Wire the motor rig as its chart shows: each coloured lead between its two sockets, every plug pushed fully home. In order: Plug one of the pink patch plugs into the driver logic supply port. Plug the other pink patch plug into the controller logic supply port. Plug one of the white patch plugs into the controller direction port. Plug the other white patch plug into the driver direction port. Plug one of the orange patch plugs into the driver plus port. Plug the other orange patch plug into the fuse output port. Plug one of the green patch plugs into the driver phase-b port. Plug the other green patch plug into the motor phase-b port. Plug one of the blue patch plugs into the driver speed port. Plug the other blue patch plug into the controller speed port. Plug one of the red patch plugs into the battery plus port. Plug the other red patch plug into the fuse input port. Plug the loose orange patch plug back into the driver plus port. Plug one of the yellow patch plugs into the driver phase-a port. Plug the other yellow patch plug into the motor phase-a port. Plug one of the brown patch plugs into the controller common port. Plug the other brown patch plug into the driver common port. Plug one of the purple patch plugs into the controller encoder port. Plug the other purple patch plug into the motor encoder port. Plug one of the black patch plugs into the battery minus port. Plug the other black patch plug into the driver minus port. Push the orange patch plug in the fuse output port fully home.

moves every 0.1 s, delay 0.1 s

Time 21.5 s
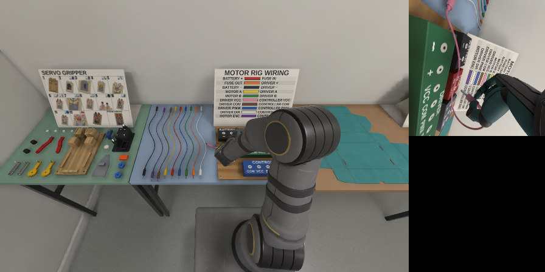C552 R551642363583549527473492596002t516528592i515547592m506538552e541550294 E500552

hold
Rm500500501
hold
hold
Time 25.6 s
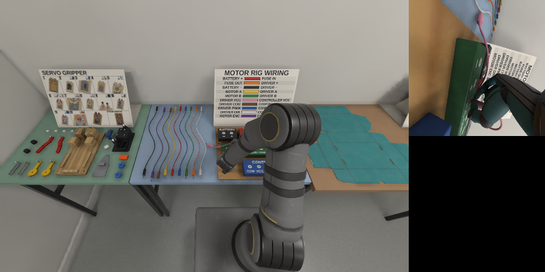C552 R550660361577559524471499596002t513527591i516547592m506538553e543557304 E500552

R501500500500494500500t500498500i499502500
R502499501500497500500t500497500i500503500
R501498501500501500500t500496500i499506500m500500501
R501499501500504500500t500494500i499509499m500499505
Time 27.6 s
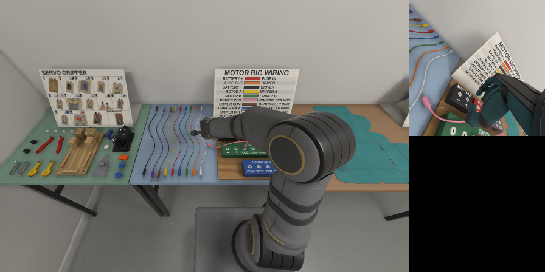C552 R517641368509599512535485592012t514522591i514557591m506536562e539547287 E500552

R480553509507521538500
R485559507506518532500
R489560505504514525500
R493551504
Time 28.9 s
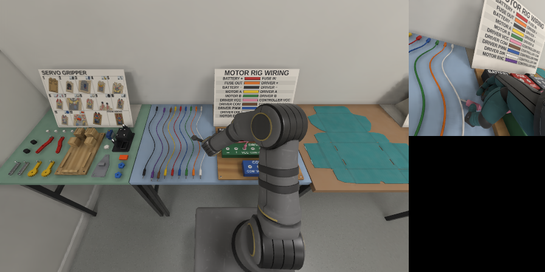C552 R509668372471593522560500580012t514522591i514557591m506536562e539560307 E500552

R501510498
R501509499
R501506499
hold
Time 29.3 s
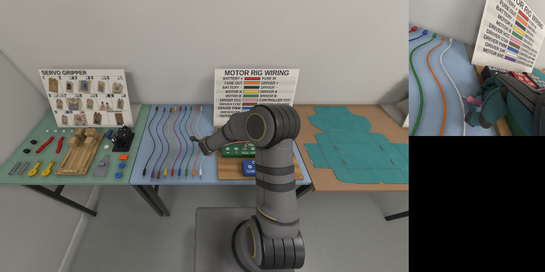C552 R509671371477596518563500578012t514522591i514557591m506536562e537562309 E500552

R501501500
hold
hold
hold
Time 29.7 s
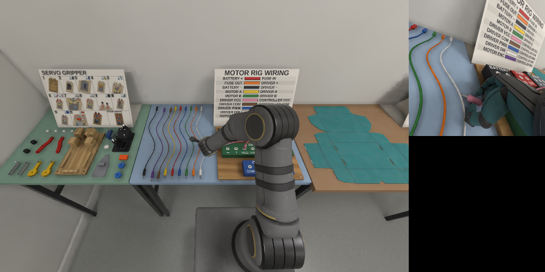C552 R509671371477596518563500578012t514522591i514557591m506536562e537562309 E500552

hold
hold
Rt501505500i501495500
hold
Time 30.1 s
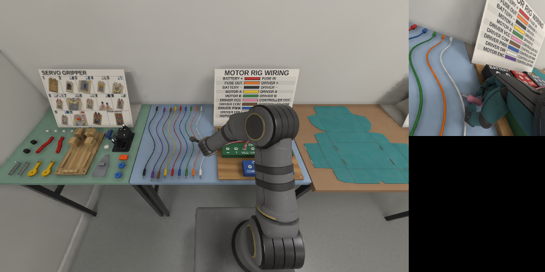C552 R509671371477596518563500578011t514522591i514556592m506536562e537563309 E500552

hold
Ri500495500
Ri500495500
Rt499501500i500495500
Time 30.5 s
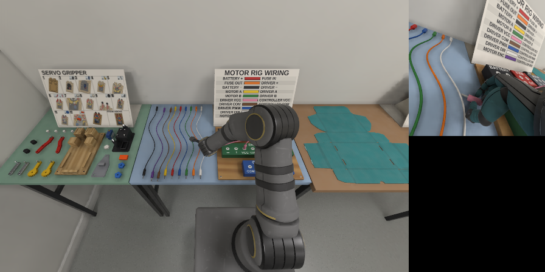C552 R509671371477596518563500578004t515527591i515550592m506536562e537563309 E500552

Rt500502500i501495500
Rt500500499i500499499
Rt501503498i501497498m500500498
Rt501505496i501495496m500500497
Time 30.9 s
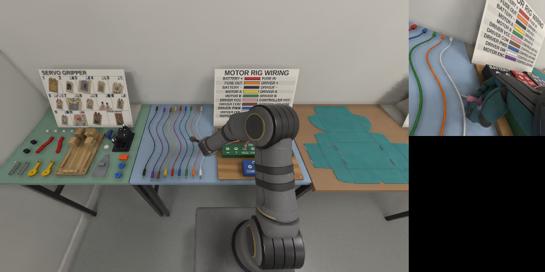C552 R509671371477596518563500578003t515527591i515548591m506536562e537563309 E500552

R501497500
R501493500t500507497i501493497m500500497
R501487500m500500497
R500480500
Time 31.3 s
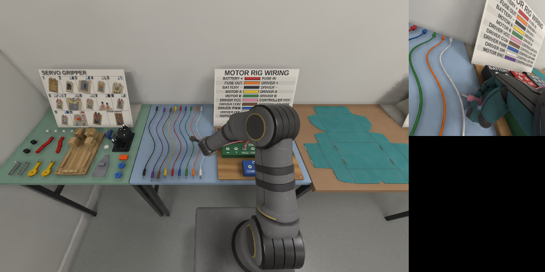C552 R509670371477596519563500578002t515527590i516547591m506536559e537562309 E500552

R500479500m500500497
R500484500
hold
Rm500500498
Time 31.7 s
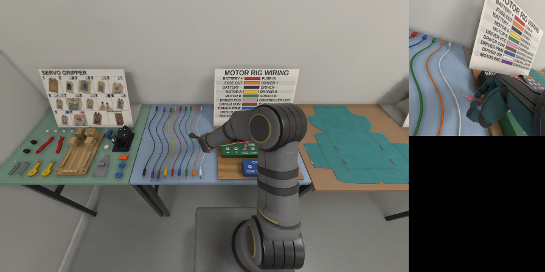C552 R509664371477596519563500578001t515528590i516547591m506536556e538558305 E500552

hold
hold
R501485500t501511495i502490494m500501499
R501469500499500499500t502514493i503487492
R503447500496500494500m500501499
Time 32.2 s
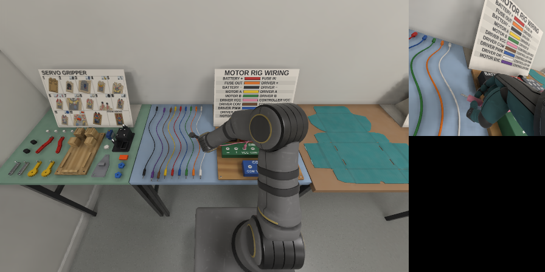C552 R509664371477596518563500578001t515528590i516547591m506537554e538558305 E500552

R506432497492499487500t501511495i502489494m500501499e506475464
R516425491487498478500t501510496i502490495
R527427481481497472500t501512495i502489493
R540438471477496467500t502514493i503487491
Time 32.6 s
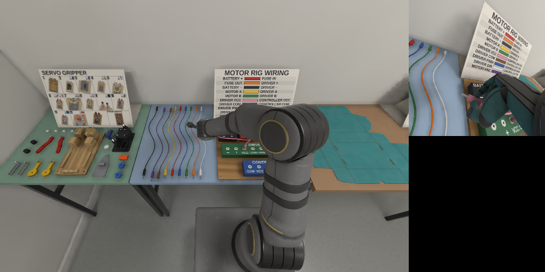C552 R512643370492599511562496578002t515528590i515546592m506538553e540549291 E500552

R550452464475496464500t502516492i503486490
R557466460474497462500t502517490i503484488
R561477459474497462500t502519489i504483487
R565487457474497461500
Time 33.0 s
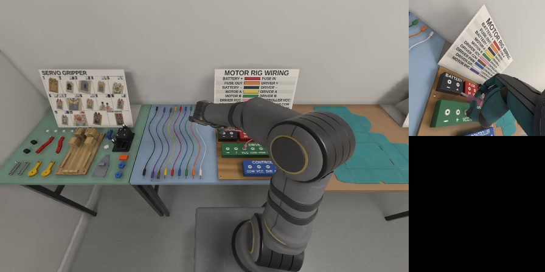C552 R529628359529595487557494582001t515528591i515546592m506538553e540546283 E500552

R568496456475497462500
R570507455476497463500
R568519456478497466500
R556535464483498474500
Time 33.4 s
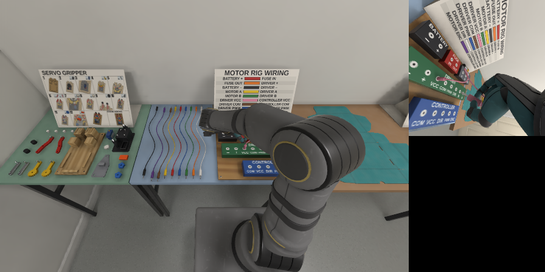C552 R547626346559574469552494585001t515529591i515546592m506538553e540545282 E500552

R540547474489499482500
R523547485494499490500e508520543
R511540493t502517490i504484488
R505526497
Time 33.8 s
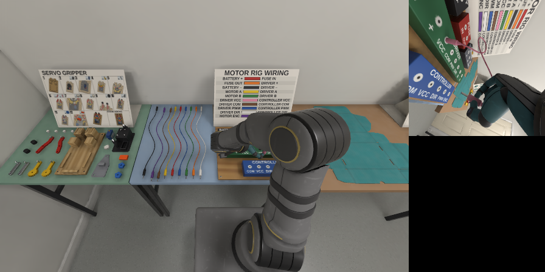C552 R563639336575552460549495587001t515529591i515546592m506538553e542550294 E500552

Rt502518489i504483487
Rt502515492i503486490
Rt501510494i502489493m500500499
Rt501508496i502491495
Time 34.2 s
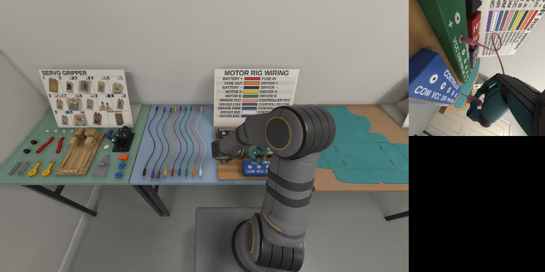C552 R564644335576551460549495587001t515528591i516546592m506538553e542552297 E500552

hold
Ri500491494
hold
hold
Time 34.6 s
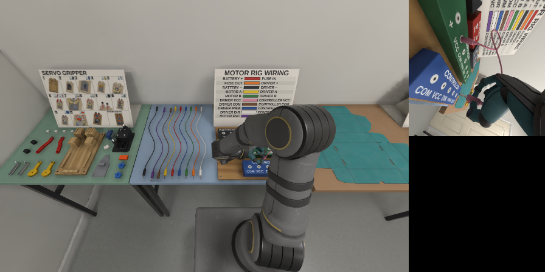C552 R564644335576551460549495587002t515528591i519546592m506538552e542552297 E500552

hold
R502508501500500495500
R503516502499500491500
R503524502499500487500
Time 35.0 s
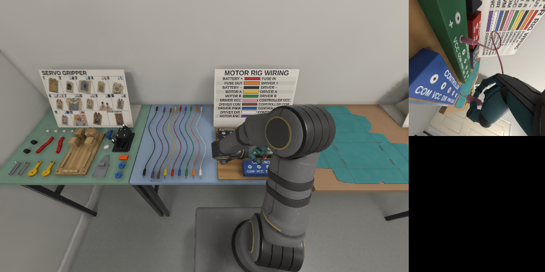C552 R564644335577550460549494587002t515528591i518546592m506538552e542554300 E500552

R501525502499500486500
R501521501500500489500t502510495m500500501
R500515501
R501510501i500490494
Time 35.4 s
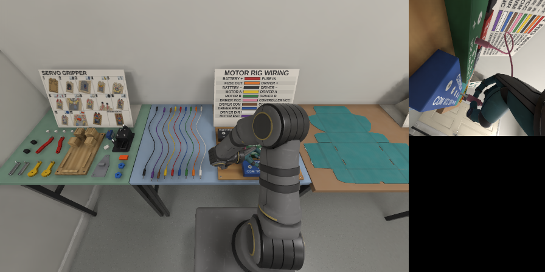C552 R564651336582540459548489587002t515528591i518546592m506538552e540562309 E500552

R500507500i500491494
R500506500t502509495
R499506500i502492495
Rt502509496
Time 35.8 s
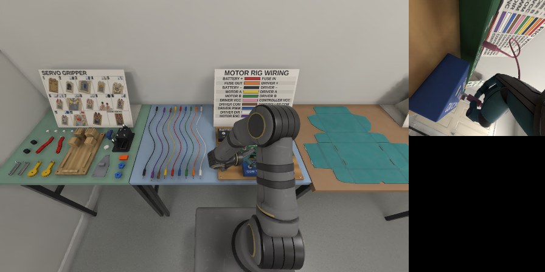C552 R564654336583538460548487587002t516528591i516546592m506538553e539565312 E500552

R499503500t502510495i502491494
Rt502512495i502488492
Rt503513494i502486491
Rt503515492i503484489
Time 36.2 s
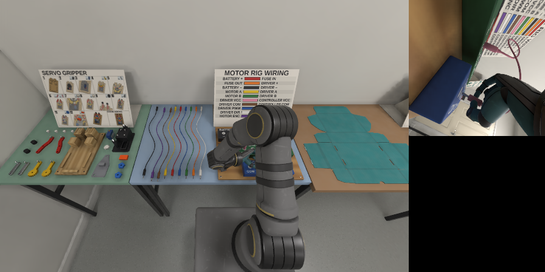C552 R564654336583538460548487587002t515528590i516547592m506538553e539566312 E500552

Rt504517491i504484488
Rt503518490i504482487
R501499500
R501496500
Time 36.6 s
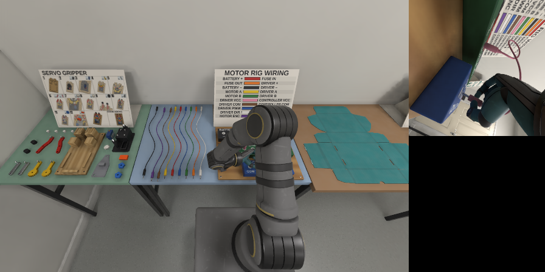C552 R564654336583538460548487587001t515529590i515547592m506538553e539566312 E500552

R501493500499500500500t504518490
R501491500t503517491i504484488
R501493500t503512494i503487491m500500499
Rt502508496i502491494
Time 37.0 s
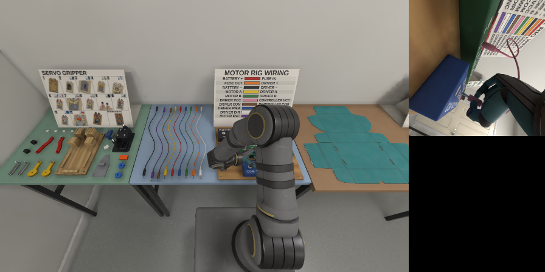C552 R564652336583538460548488587001t515528590i515547592m506538553e539564311 E500552

hold
hold
R500499500i501490494m500500501
hold
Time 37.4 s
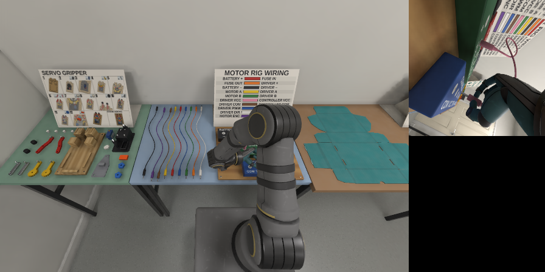C552 R564652336583537460548488587002t516528591i517547592m506538552e539564311 E500552

hold
R500500501495500502500
R501500501491500503500
R501502501491500503500
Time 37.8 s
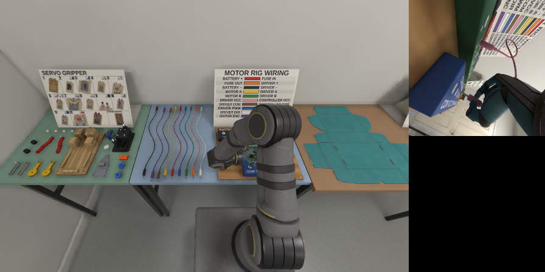C552 R564652336583537459548490587002t516528590i515546592m506538553e540563310 E500552

R501505500
R500506500497500501500
R500506500
R500506500
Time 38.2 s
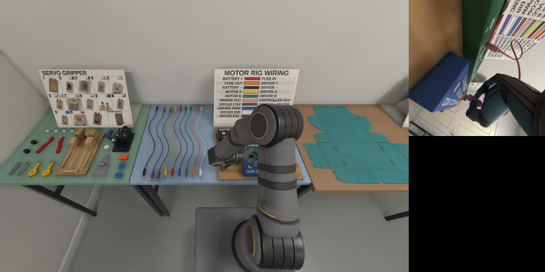C552 R564653336582536456548497588002t516528590i516546592m506538553e540564311 E500552

R501506500
hold
Rt501510496i502490493
Rt502511495i503488492
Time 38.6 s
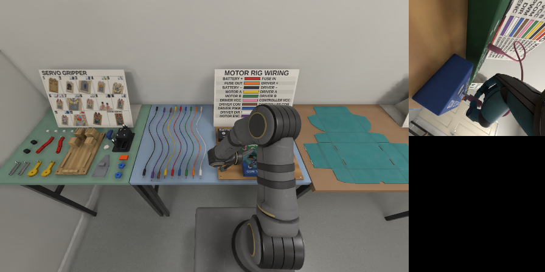C552 R564654336582536456548497588002t515528590i515546592m506538553e540565312 E500552

Rt503513494i503487490
Rt503515493i503485489
Rt504517492i504484488
Rt504519490i505482486
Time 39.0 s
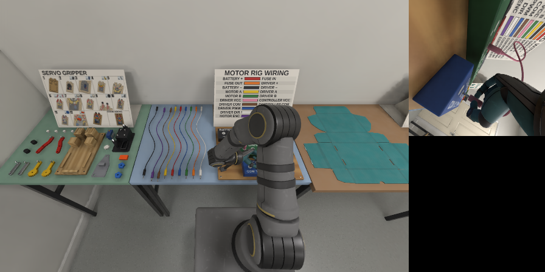C552 R564654336582536456548497588002t515528590i515546592m506538553e540565312 E500552

R501499500
R501496500
R501493500
R501491500t503517491i504484487
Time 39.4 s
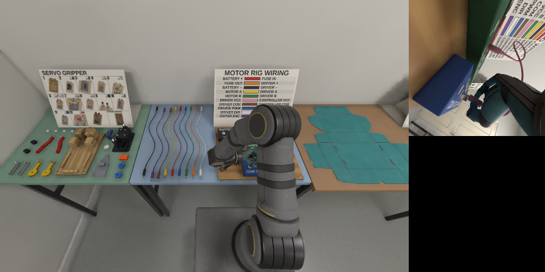C552 R564654336582536456548497588002t516528591i515546592m506538553e540564311 E500552

Rt502512494i503487491m500500499
Rt502508497i502491494
hold
hold
